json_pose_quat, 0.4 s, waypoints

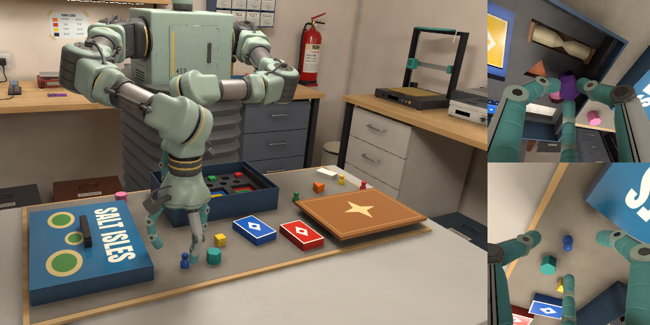R 628 -296 63, 0 -1 -100, -100 8 0, 78, tips 0 -47 147, 41 23 147, -41 24 146. L 406 -207 72, -2 -14 -99, 72 -69 8, 23, tips 0 20 147, 17 -10 146, -17 -10 146. Base. Camera 1250 -614 501, -76 54 -36, 56 82 6
{"right": {"position": [0.628, -0.296, 0.063], "rotation": [0.001, 0.679, -0.734, 0.003], "gripper": 0.078, "thumb": [0.000, -0.047, 0.147], "index": [0.041, 0.023, 0.147], "middle": [-0.041, 0.024, 0.146]}, "left": {"position": [0.406, -0.207, 0.072], "rotation": [0.060, 0.917, 0.392, -0.036], "gripper": 0.023, "thumb": [0.000, 0.020, 0.147], "index": [0.017, -0.010, 0.146], "middle": [-0.017, -0.010, 0.146]}, "base": [0.000, 0.000, 0.000]}

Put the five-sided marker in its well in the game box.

{"right": {"position": [0.627, -0.296, 0.065], "index": [0.041, 0.024, 0.147], "middle": [-0.041, 0.023, 0.146]}, "left": {"position": [0.407, -0.205, 0.073], "gripper": 0.008, "thumb": [0.000, 0.015, 0.144], "index": [0.014, -0.006, 0.144], "middle": [-0.014, -0.007, 0.145]}}
